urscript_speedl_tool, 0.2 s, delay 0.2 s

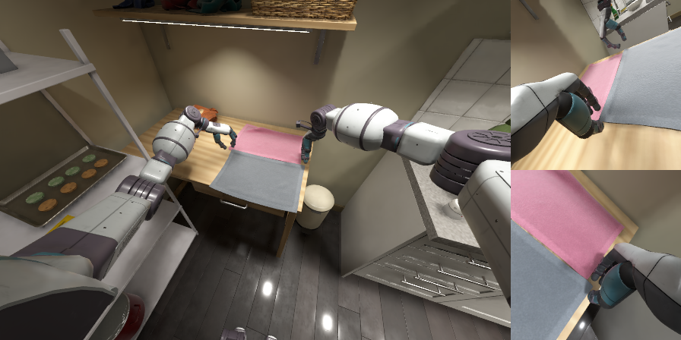R 261 622 643, -7 91 -42, 14 42 89, 25, tips 21 36 153, 30 81 155, 6 80 154. L -155 628 757, 19 98 7, -93 20 -30, 24, tips 21 -36 153, 30 -80 155, 6 -80 155. Base. Head 12 48. Camera 1506, 0 74 67, 100 0 0

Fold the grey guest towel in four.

speedl(in_tool([0.008, -0.060, -0.019, -0.21, -0.03, -0.06]), a=5) # right
rq_move(186) # right
set_thumb([0.000, 0.000, 0.000]) # right
set_index([0.000, 0.000, 0.000]) # right
set_middle([0.000, 0.000, 0.000]) # right
speedl(in_tool([0.037, 0.018, -0.050, -0.11, -0.04, -0.35]), a=5) # left
rq_move(186) # left
set_thumb([0.000, 0.000, 0.000]) # left
set_index([0.000, 0.000, 0.000]) # left
set_middle([0.000, 0.000, 0.000]) # left
set_base([0.000, 0.000, 0.00])
set_head([0.00, 0.00])
